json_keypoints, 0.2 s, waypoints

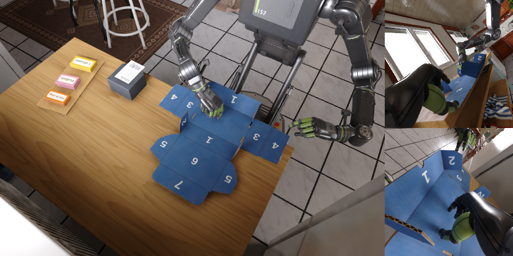R 418 -57 18, 10 1 -99, -3 100 0, 29, tips 15 16 124, 15 78 125, 6 43 74, -10 40 66, -21 40 59. L 330 265 49, 33 -72 -61, -25 56 -79, 30, tips 15 -16 125, 15 -78 126, 6 -44 75, -10 -40 66, -21 -39 60. Base. Camera 981 212 918, -44 -28 -85, -54 84 0
{"right": {"points": [406.2, -57.8, 136.9, 419.1, -81.8, 17.4, 417.5, -32.3, 17.6], "thumb": [14.7, 16.0, 124.1], "index": [14.8, 77.6, 125.2], "middle": [6.4, 43.4, 74.2], "ring": [-9.7, 40.0, 66.2], "little": [-21.4, 39.5, 59.1]}, "left": {"points": [290.2, 351.0, 122.3, 323.9, 278.7, 29.2, 336.2, 250.7, 68.8], "thumb": [15.2, -15.8, 124.6], "index": [15.1, -77.8, 125.5], "middle": [6.5, -43.8, 74.7], "ring": [-9.6, -40.4, 66.2], "little": [-21.3, -39.3, 59.5]}, "base": [0.0, 0.0, 0.000]}

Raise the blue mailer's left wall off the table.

{"right": {"points": [406.2, -57.0, 121.8, 418.1, -84.1, 2.5, 416.1, -30.4, 2.2], "thumb": [13.0, 16.0, 124.4], "index": [14.9, 87.2, 125.5], "middle": [6.3, 43.4, 73.6], "ring": [-10.4, 39.8, 65.6], "little": [-21.2, 39.6, 59.0]}, "left": {"points": [303.8, 350.9, 88.1, 339.0, 274.8, -1.3, 350.6, 248.6, 39.5], "thumb": [15.4, -15.9, 124.6], "index": [14.8, -77.8, 125.7], "middle": [6.5, -43.8, 74.8], "little": [-21.1, -39.3, 59.6]}, "base": [0.0, 0.0, -0.001]}
